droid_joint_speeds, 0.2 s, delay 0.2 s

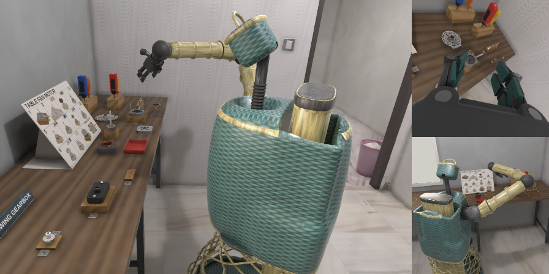R joints 141 53 63 119 71 92 72, 721 -321 1100, 65 -43 -62, -35 -90 25, 62. Torso joints 422. Base. Camera -164 948 1397, 36 -85 -38, -91 -41 6

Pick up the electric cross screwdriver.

[-0.37, -0.11, 0.26, -0.59, 0.35, -0.42, -0.85, 0.45, 0.000, 0.000, 0.000, 0.00]
